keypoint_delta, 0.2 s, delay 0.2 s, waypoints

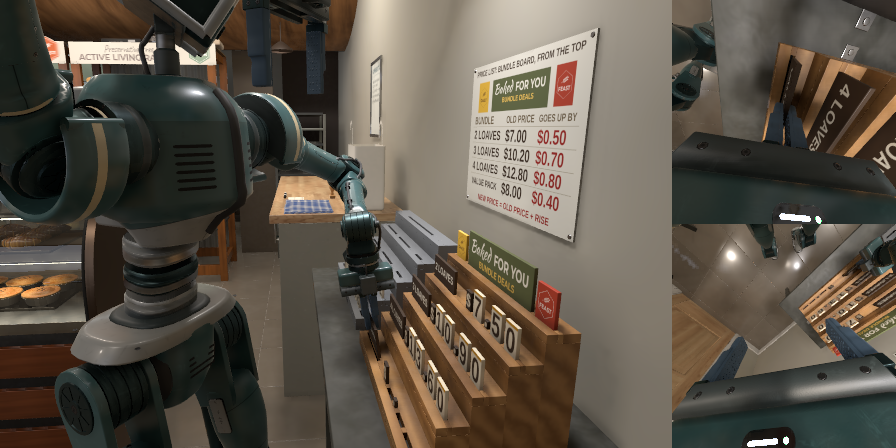R -52 -55 532, 0 100 0, 42 0 91, 110. L 74 403 857, 14 99 -5, 99 -14 9, 5. Base. Camera 1288, 0 22 98, 100 0 0

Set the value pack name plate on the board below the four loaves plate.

R500499500 L500504502488502502497499503 B500500500
